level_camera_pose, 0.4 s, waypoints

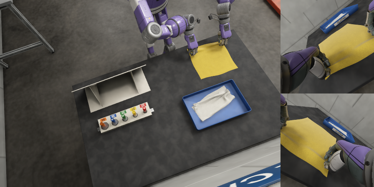R 257 1079 747, 1 100 -3, 30 -3 -95, 6, tips 16 42 120, 23 64 124, 6 62 123, -10 40 60. L 460 1079 810, 1 100 -3, -29 3 96, 7, tips 16 -41 120, 23 -64 124, 6 -61 123, -10 -40 60. Base. Camera 1092, -9 92 38, 100 10 0
R564770437501600497530497405006t500500500i500500500m500500500r500500500 L615770452501600497471503596007t500500500i500500500m500500500r500500500 B500500500

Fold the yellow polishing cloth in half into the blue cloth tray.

R564771438501600497529496404007t499495503i500495500m500500502r500501497 L615771453501600497471503596006t499503502i500505500m500502501r500499497
